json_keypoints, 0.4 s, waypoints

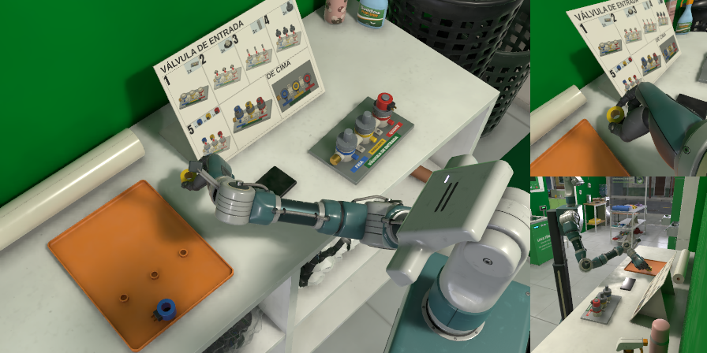R 627 -284 998, 73 5 -68, 7 -100 0, 17, tips 15 25 124, 16 68 125, 6 44 63, -10 42 56, -22 42 51. Base. Camera 147 392 2127, 23 -54 -81, -91 -41 1
{"arm": {"points": [538.7, -290.6, 1078.7, 625.5, -265.8, 997.5, 628.2, -302.3, 997.5], "thumb": [15.0, 24.7, 123.8], "index": [16.2, 68.4, 124.9], "middle": [6.5, 44.2, 63.3], "ring": [-10.4, 41.9, 55.9], "little": [-22.0, 41.7, 50.9]}, "base": [0.0, 0.0, 0.000]}

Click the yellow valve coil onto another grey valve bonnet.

{"arm": {"points": [439.6, -404.6, 1099.7, 525.7, -380.8, 1018.9, 529.0, -402.2, 1018.9], "thumb": [20.8, 62.9, 107.7], "index": [21.6, 30.2, 106.7], "middle": [6.5, 44.3, 63.3], "ring": [-10.6, 42.2, 55.7], "little": [-21.4, 41.2, 51.6]}, "base": [-0.1, 0.0, 0.000]}
